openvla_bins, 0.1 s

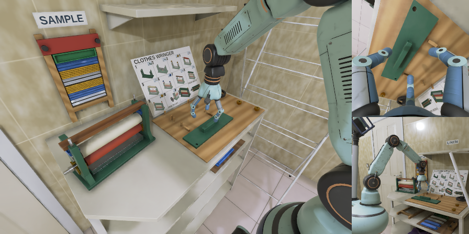R 131 -15 722, -4 80 60, -70 -45 56, 87, tips 0 -51 147, 44 26 146, -45 26 147. Base. Camera 524, 3 -80 -60

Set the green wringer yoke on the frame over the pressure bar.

135 130 133 128 128 128 156 128 128 128 128 128 128 128 128 128 128 128 128
